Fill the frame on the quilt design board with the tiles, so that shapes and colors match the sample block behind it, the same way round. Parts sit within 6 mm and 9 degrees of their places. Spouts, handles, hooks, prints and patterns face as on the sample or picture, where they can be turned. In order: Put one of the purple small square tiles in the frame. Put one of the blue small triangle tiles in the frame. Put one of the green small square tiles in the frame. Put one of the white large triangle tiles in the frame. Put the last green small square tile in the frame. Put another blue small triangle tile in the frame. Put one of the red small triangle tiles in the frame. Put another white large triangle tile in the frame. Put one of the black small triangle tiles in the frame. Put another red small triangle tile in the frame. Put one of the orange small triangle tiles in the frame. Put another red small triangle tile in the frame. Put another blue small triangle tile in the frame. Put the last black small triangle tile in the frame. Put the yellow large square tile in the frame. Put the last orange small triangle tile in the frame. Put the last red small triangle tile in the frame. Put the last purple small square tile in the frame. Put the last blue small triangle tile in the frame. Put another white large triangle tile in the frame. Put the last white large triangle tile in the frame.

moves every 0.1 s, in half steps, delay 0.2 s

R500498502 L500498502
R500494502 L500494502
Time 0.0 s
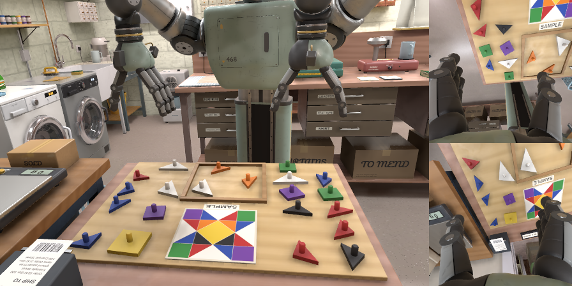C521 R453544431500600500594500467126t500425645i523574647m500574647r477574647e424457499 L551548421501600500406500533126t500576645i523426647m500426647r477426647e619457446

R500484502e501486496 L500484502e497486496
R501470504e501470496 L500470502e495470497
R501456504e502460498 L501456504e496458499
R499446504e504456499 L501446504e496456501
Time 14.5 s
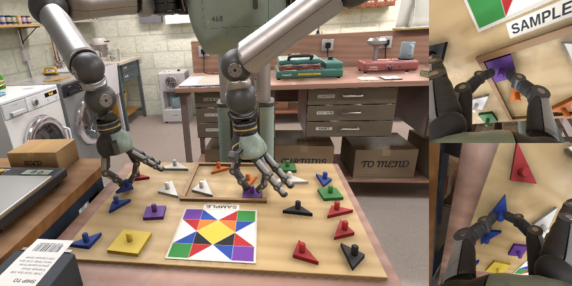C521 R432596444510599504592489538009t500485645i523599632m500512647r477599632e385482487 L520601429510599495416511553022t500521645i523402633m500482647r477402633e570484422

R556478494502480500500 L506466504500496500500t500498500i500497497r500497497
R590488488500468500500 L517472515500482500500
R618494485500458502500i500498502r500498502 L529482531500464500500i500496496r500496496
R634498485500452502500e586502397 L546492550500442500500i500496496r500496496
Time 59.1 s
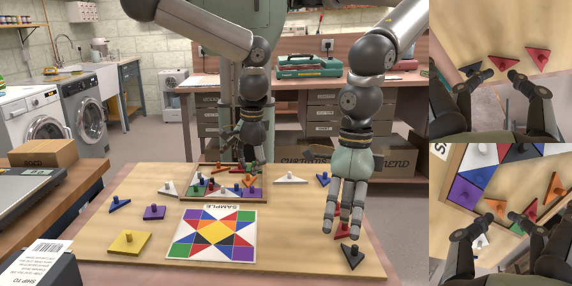C521 R518595447494599509448489584023t500479645i523603629m500520647r477598633e460485443 L565596387497600492547509588023t500521645i523398629m500481646r477397629e619490433

R498500502
R498508502r500504496 L498498502
R496516504
R496522504
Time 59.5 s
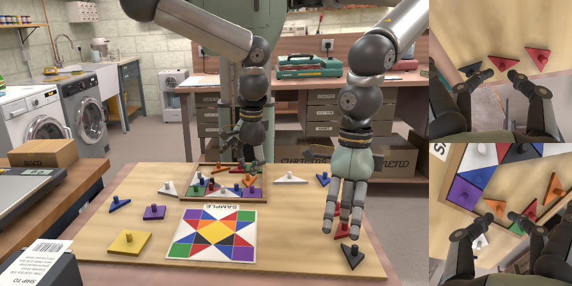C521 R518596447494599509447489584023t500479645i523603629m500520647r477599632e460485443 L565596387497600492547509588023t500521645i523398629m500481646r477398629e619490433

R498522502
R500514502
R500508502500498498500r500504496
hold
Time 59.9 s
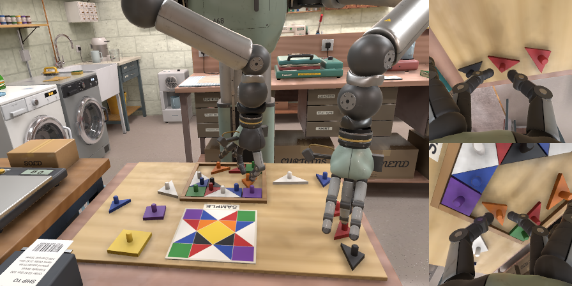C521 R517600447494599509448489584023t500479645i523603629m500520647r477598633e460488443 L565596387497600492547509588023t500521645i523398629m500481646r477398629e619490433

R498500502500500500500
hold
Rr500504496
Rt500502500m500498500
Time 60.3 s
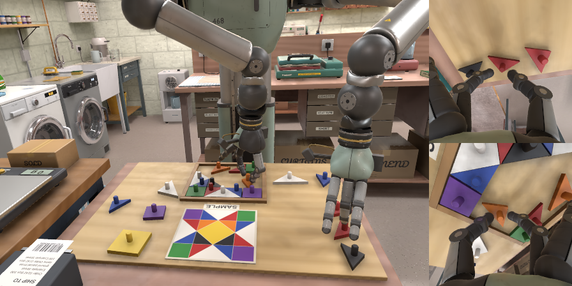C521 R517601447494599509447489584023t500479645i523603629m500520647r477598633e460489443 L565596387497600492547509588023t500521645i523398629m500481646r477398629e619490433

Rt500505500m500495500
R498498502498500502500t500505500m500495500
Rt500505500m500495500
Rt500505500m500494500
Rt500505500m500495500
R498496502t500505500m500494500
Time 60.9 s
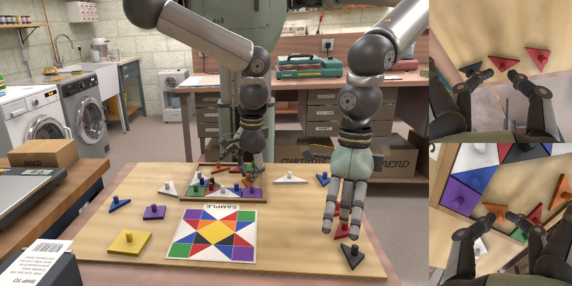C521 R517601447493599509447489584013t500484645i523603629m500514647r477598633e461489443 L565596387497600492547509588023t500521645i523398629m500481646r477398629e619490433

R498488502500500498500t500502499i500498502m500496498r500504497
R498476502i500496504r500502498
R498462504i500495504r500501499
R498456504502504500500i500497502
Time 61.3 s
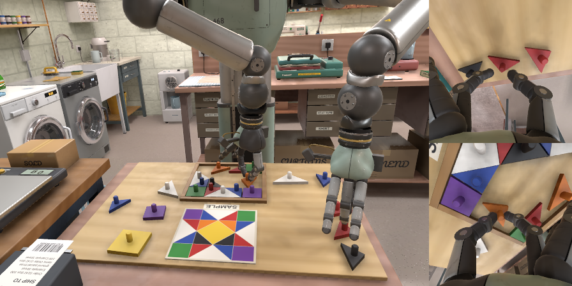C521 R517600447494599509447489584009t500486646i523603629m500513648r477598633e460488443 L565596387497600492547509588023t500521645i523398629m500481646r477398629e619490433

R498466506502522500500i500499501r500497503
R494480510500540500500
R493490514500564500500
R489496518500586500500m500497499r500500499
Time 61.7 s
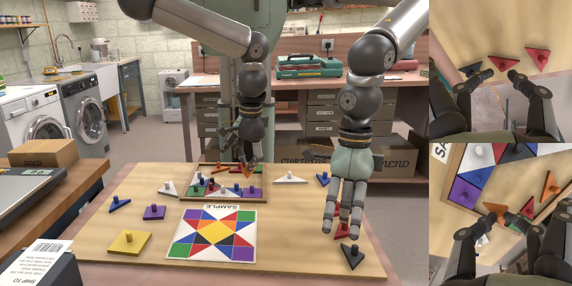C521 R517592448495599510453489588010t500485645i523595635m500512647r477599632e458484443 L565596387497600492547509588023t500521645i523398629m500481646r477398629e619490433

R489498522500596500500e456526508
R489498522500598500500r500500499
R491500522500600500500r500499501
R489500524500602500500
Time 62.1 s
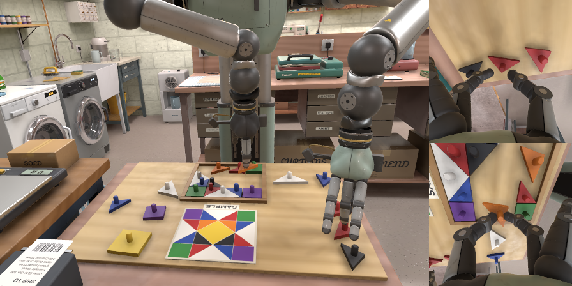C521 R515591452502599511518489598010t500485645i523599633m500512647r477597634e447490445 L565596387497600492547509588023t500521645i523398629m500481646r477397629e619490433

R489498522500600500500
R489500522500600500500e474504507
R491504520500590500500e486494503
R493504516500576500500e488504504
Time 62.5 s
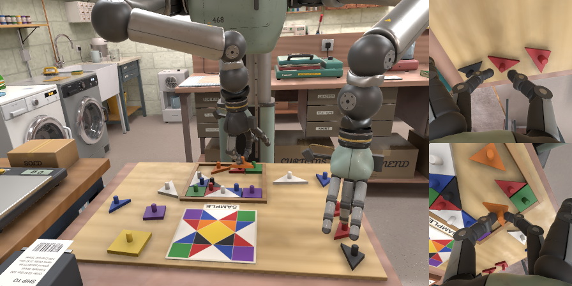C521 R514591456509599507580489559010t500485645i523599633m500512647r477596635e439495447 L565596387497600492547509588023t500521645i523398629m500481646r477397629e619490433

R495506514500550500500e490516506
R496504508500526500500
hold
R498500502500502500500
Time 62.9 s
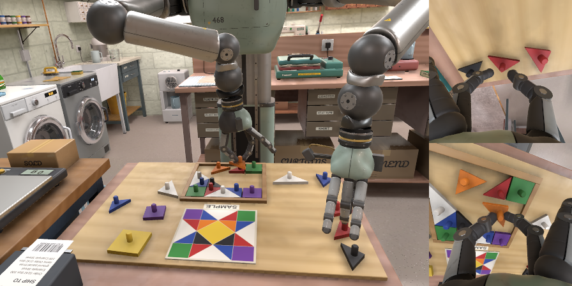C521 R512592459510599502598489516010t500485645i523599633m500512647r477595635e437497448 L565596387497600492547509588023t500521645i523398629m500481646r477397629e619490433

hold
hold
R498510502 L498502502
R496520500 L498508502
R496526500 L500514502
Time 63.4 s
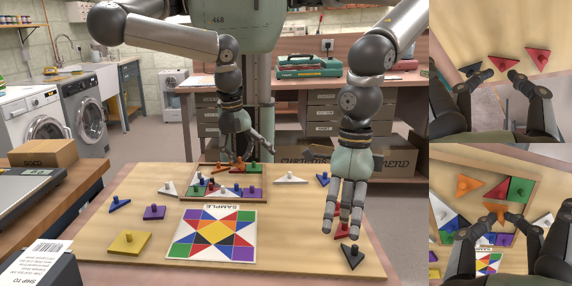C521 R512593459510599502599490513010t500485645i523599633m500512647r477595635e437497448 L565596387497600492547509588023t500521645i523398629m500481646r477397629e619490433

R498526500 L500516502
R500522502 L498516502
R498516504 L498514504
R498512504 L498508504
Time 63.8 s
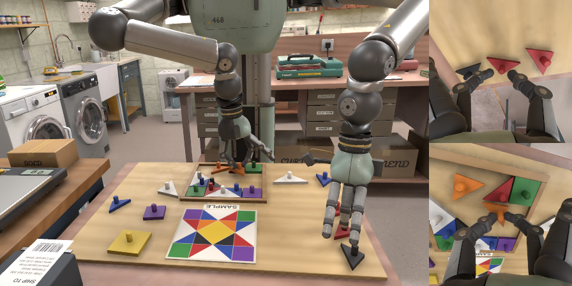C521 R512598458510599502599489513010t500485645i523599633m500512647r477595635e437501449 L565599387497600492547509588023t500521645i523398629m500481646r477398629e618491433

R500508504 L498504502
R500504504
hold
hold
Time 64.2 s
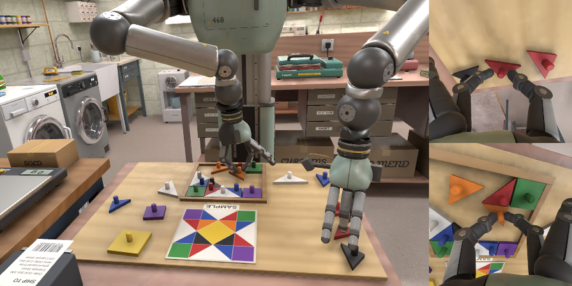C521 R512601459510599502599490513009t500486645i523599633m500512647r477595635e437503449 L565602387497600492547509588023t500521645i523398629m500481646r477398629e617493433

hold
hold
L500498502
Lt500499500
L500498502
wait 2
Rm500498499 Lm500501500
Rt500501500m500499500 Lt500496500m500504500
Rt500499500m500501500 L498498502498500498500
Lt500496500m500504500
Rt500498500m500501500 Lt500496500m500505500
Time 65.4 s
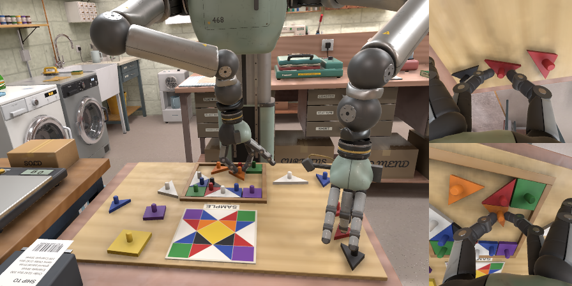C521 R512601459510599502599490513010t500486645i523599633m500513647r477595635e437503449 L565602387497600491547509588017t500518645i523398629m500483646r477398629e617493433

Rt500498500m500501500 Lt500496500
R498498504t500495500m500503500 Lt500496500m500505500
R498494504t500493501i500501499m500505500r500502498 L500496502t500501500m500501500
R500486502t500493501i500503498r500505496 L500486502t500499500i500502502m500503499r500502502
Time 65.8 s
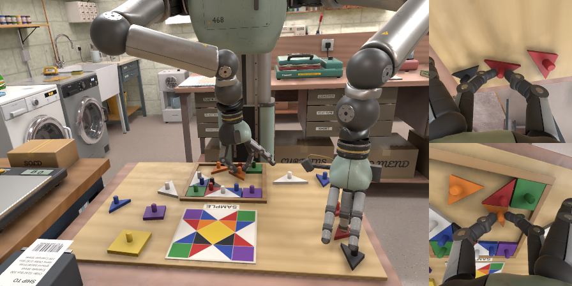C521 R512601459510599502599490513013t500484644i523599633m500515647r477595635e437503449 L565602387497600491547509588010t500515645i523398629m500487647r477398629e617493433

R500478502t500497500i500503497r500506496 L498474502502500502500t500499499i500504504r500504504
R498468502r500505496 L498460504t500497499i500505504m500504498r500505505
R492464500i500503498 L494456508500506500500r500503503
R474472493500494500500r500501499 L483464521500520500500i500502501m500503499
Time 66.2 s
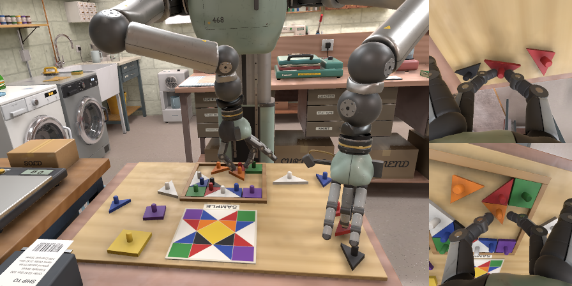C521 R512597459510599502599489513022t500479645i523601631m500519647r477602630e437500449 L565597387496600492547509588009t500515645i523401632m500488647r477400632e619491433

R449482482500486500500r500503497 L468478539500538500500i500502502
R419492467500478500500e425468523 L446490562500564500500e488490490
R392498458500472500500i500501499e407464536 L429496581500584500500e477490485
R380498453500470500500i500502498e404466544 L420496591500594500500i500499499e465490481
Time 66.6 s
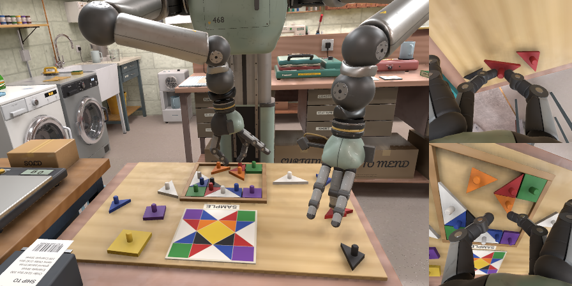C521 R502593455510599503597490522022t500479645i523601631m500519647r477600631e427495451 L558592395494600493570509571009t500515645i523403634m500488646r477403634e619488433

R380498455500468500500r500504497e414470547 L420498595500596500500
R380498453500466500500e424472549 L422498595500598500500
R380500451500468500500r500502498e436472547 L422500595500598500500
R378500451498468500500e446474544 L420500593500600500500
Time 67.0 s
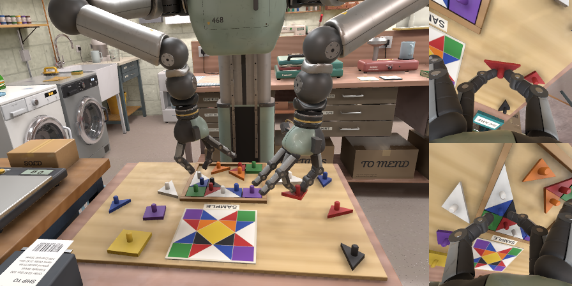C521 R480592446510599505590489542022t500479645i523601631m500519647r477602630e411489459 L543592412491600498598509516009t500515645i523405635m500488646r477403634e614486430

R378498453498466500500e456476540 L421500591500598500500
R378498453500466500500e469476529 L429502583502586500500
R380502453500468502500 L439504572502574500500
R394506456498470502500 L462506548500548500500
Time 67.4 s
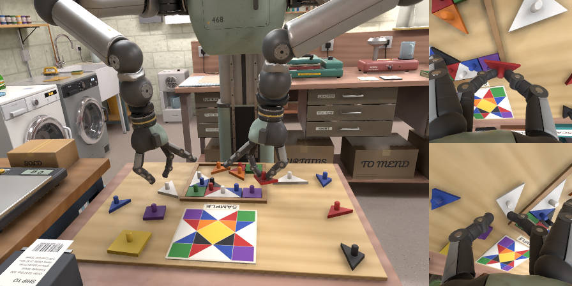C521 R453592435509599507577489563022t500479645i523601631m500519647r477603629e399484469 L526592431493600505584509446009t500515645i523405636m500488646r477403634e598485424

R415508463500474500500 L483504525500524502500
R445506476500484500500 L496502510
R474504489498492502500 L502500504500502500500
R492502498 L504498502500500500500
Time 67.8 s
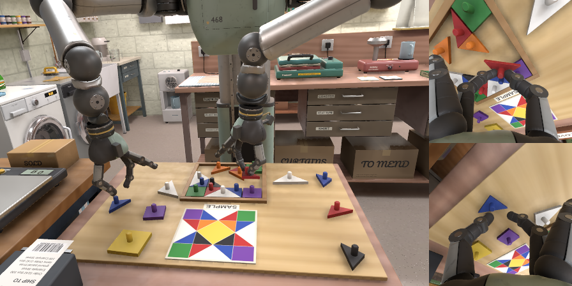C521 R431594425508599509562488577022t500479645i523601631m500519647r477603629e395481473 L518594440495600508563510423009t500515645i523405636m500488646r477403634e585486422

hold
R502500502
hold
hold
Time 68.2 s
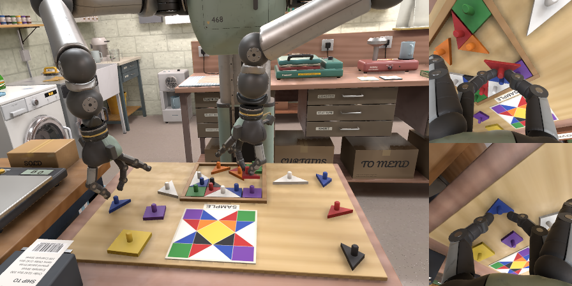C521 R429595425507599508562489578022t500479645i523601631m500519647r477603629e395481473 L518593440495600508563510423009t500515645i523405636m500488646r477403634e585486422

hold
R504496502 L502500500
R506496502 L504500500
hold
hold
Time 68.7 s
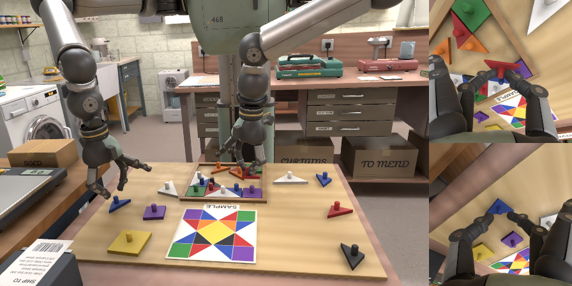C521 R430595425507599508562489578022t500479645i523601631m500519647r477603629e395481473 L518594439495600508563510423009t500515645i523405636m500488646r477403634e585486422

hold
R502502502502498500500 L502510502500502500500
R504508502 L502520500
R502514502 L502526500500502500500
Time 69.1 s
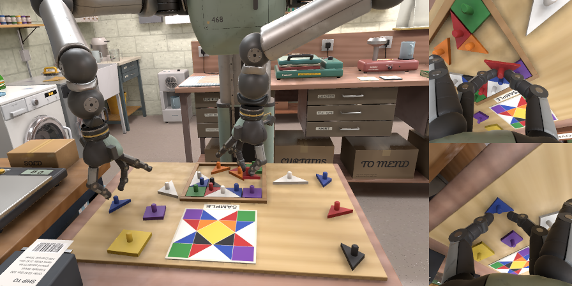C521 R430595425507599508561489578022t500479645i523601631m500519647r477603629e396481472 L519595439495600508563510423009t500515645i523405636m500488646r477403634e585487422

R502518502 L502524502
R502516502 L502520502
R502512502 L502516502
R502508502 L504512500
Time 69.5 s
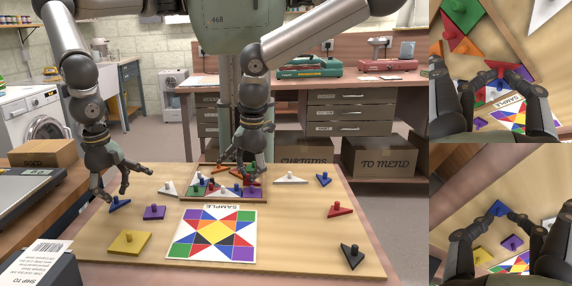C521 R430599425507599509561488579022t500479645i523601631m500519647r477603629e396483471 L519599439495600509562510422009t500515645i523405636m500488646r477403634e585489423

R502504502 L504510498
hold
hold
hold
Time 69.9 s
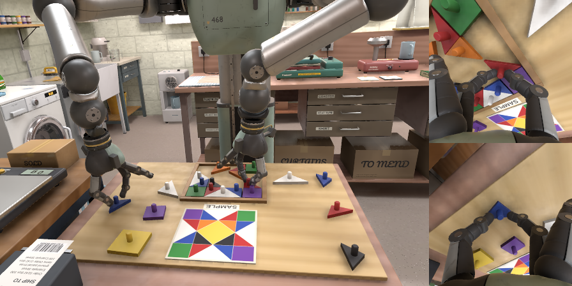C521 R430600425507599509561489579022t500479645i523601631m500519647r477603629e397484471 L519602439495600508562510422009t500514644i523405636m500488647r477403634e585492423

R502498502500500502500t500503500i500502498m500496500 Lt500499500i500498499m500502500
Rt500505500m500494500 Lt500501500i500499500m500501500r500499500
R502498502500500502500 Lm500499500
Rt500504500m500494499
Rt500505500m500494499 Lt500502500m500499499r500500501
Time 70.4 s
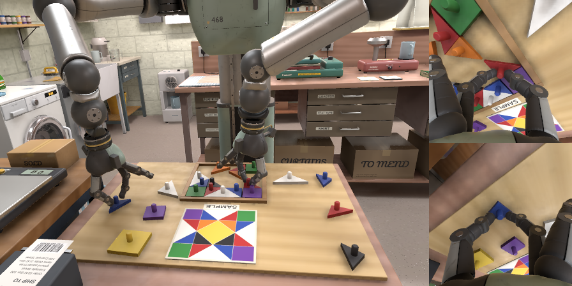C521 R430600425506599509561489578016t500482645i523600631m500515647r477603629e397484471 L519602439495600508562510422010t500515644i523404635m500487647r477403634e585492423

R500496502m500495500 Lm500498500r500499500
R500486502t500501500m500498500 L502496502t500506500m500495500
R502474502500500498500t500501499i500501499m500497498r500497503 L502492502t500507500m500496500
R504462500i500499500r500495504 L502486502t500505500i500497498m500496500r500499499
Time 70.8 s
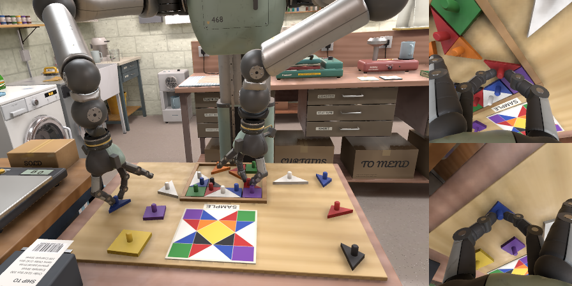C521 R430600425506599509561489578010t500485645i523600631m500512648r477603629e397484471 L519602439495600508562510422014t500516644i523406636m500485647r477402634e585491423

R508456504t500504499i500499501m500495498 L502478502t500502501i500495496r500497497
R524464511500502500500 L502470500i500495496r500496497
R547478518500504500500i500501499r500497502e506488492 L506466496500498500500i500495495r500496497e502488500
R577490529500506500500 L515472479500494500500i500496496e518476499
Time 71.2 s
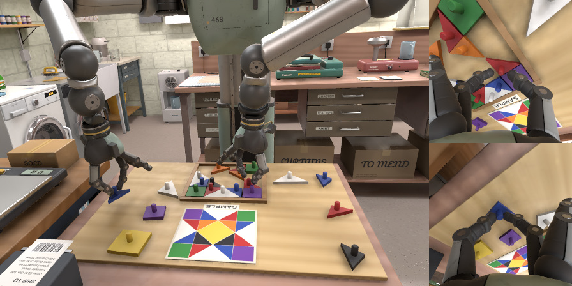C521 R431592425507599509561489578009t500485645i523597634m500511646r477598633e395481472 L519599439495600508562510422022t500521645i523403634m500481647r477401632e585490423

R599496536500508500500 L528482459500486502500r500499499
R612498542500508500500i500499501r500499501 L543492432500478500500i500497498
R618498541500510500500i500498502 L557498412500474500500i500498498
R618500543500510500500 L562498400500470500500i500496496r500498498
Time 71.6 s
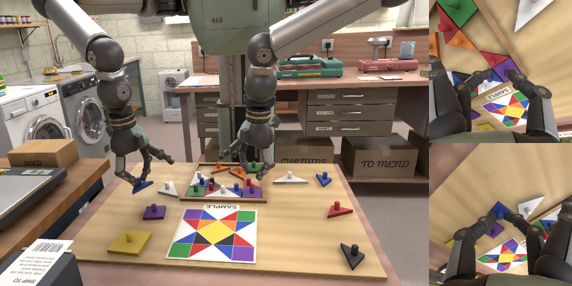C521 R451591432507599508565489575009t500485645i523598633m500512647r477596635e399481468 L524594430494600508569510429022t500521645i523402633m500481647r477399631e593485423

R614500542500508500500i500500499e556516454 L564498399500468500500r500497497
R614498544500508500500e564514451 L564498397498468500500
R614498544500510500500e568516453 L564500397498468500500
R614500546500510498500 L564500397500468500500
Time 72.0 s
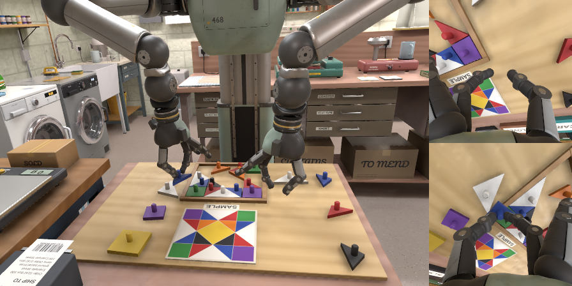C521 R476591441507599508570489570009t500485645i523595636m500512647r477595635e411484459 L538594408492599506584510446022t500521645i523398629m500481647r477400631e603484426

R616498544500510498500 L562498395500468500500
R614500544500510500500 L560500400498470500500e492502496
R610500542500508500500 L560500402498470498500
R602502538500508498500 L555504410498472498500
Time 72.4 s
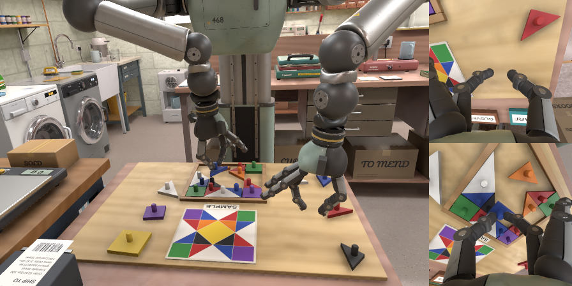C521 R501591450508599507576490565009t500485645i523594637m500512647r477595635e429490450 L552594386491599505594510468022t500521645i523398629m500481647r477400631e605484427

R583504531500508498500 L545508426500476500500
R551506522 L528508453498484500500
R527504513 L513504475498492498500
R508502508 L502502494
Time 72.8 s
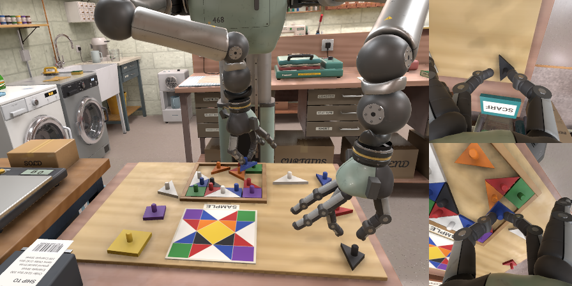C521 R519592456509599507579489561009t500485645i523593637m500512647r477595635e445495446 L562596369490599503598510485022t500521645i523398629m500481647r477400631e601487425

R500498504500500500500
R498498502
hold
L500498502
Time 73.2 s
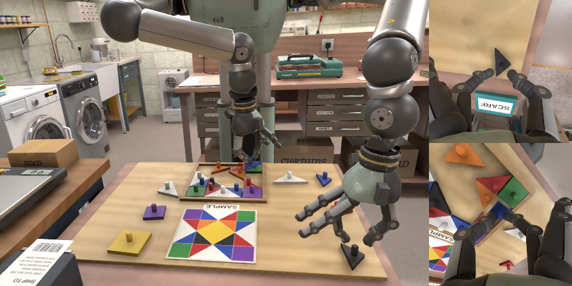C521 R520592457509599507579489561009t500485645i523593637m500512647r477595635e447495445 L563596368491600502599509486022t500521645i523398629m500481647r477400631e599487425

hold
R496500502
R494500502
hold
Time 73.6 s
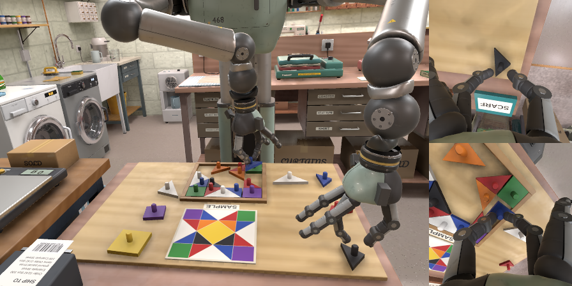C521 R520592457509599507579489561009t500485645i523593637m500512647r477595635e447495445 L563596368491600502599509486022t500521645i523398629m500481647r477400631e599487425

R496498502
hold
hold
R498508502500502500500 L498502504500498500500
R498518502500504500500 L498508504
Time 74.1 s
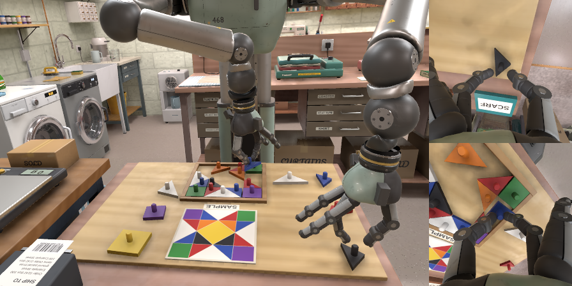C521 R520592457509599507579489561009t500485645i523593637m500512647r477595635e446495446 L563596368491600502599509486022t500521645i523398629m500481647r477400631e599487425

R498524502e504510502 L498514504
R498526502 L498516502
R498522502 L500516504
R500516504 L498514504
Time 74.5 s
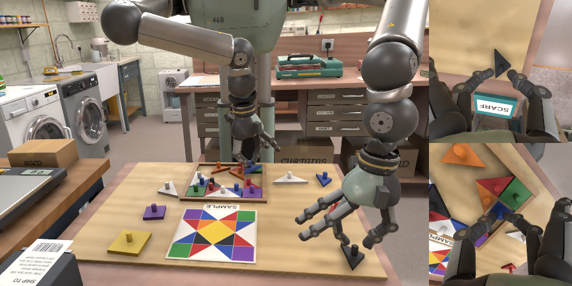C521 R520597457509599507580489560009t500485645i523593637m500512647r477595635e447497446 L563599368491600502599509487022t500521645i523398629m500481647r477400631e598489425

R498512504 L498508502
R496508506 L498502502
R496504504
hold
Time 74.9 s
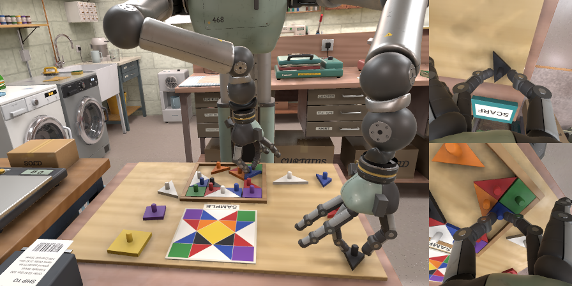C521 R520600457509599507580489560009t500485645i523593637m500512647r477595635e447500446 L563602368491600502599509487022t500521645i523398629m500481647r477400631e598491425

hold
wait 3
L496496504
L494496504
L496496504
